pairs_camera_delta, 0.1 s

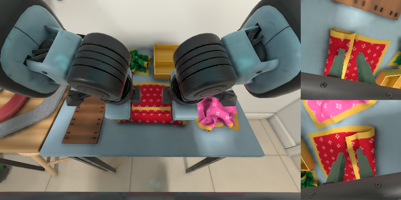R 71 18 378, -1 30 96, 0 96 -30, 24. L -67 14 378, 1 28 96, -1 -96 28, 24. Base. Head 0 54. Camera 365, 0 -58 -81

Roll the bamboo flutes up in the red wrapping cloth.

R: position x=+0 y=-5 z=+4 rotation rx=-2.5 ry=+0.0 rz=+0.0 | L: position x=+0 y=-5 z=+3 rotation rx=-2.5 ry=+0.0 rz=+0.0
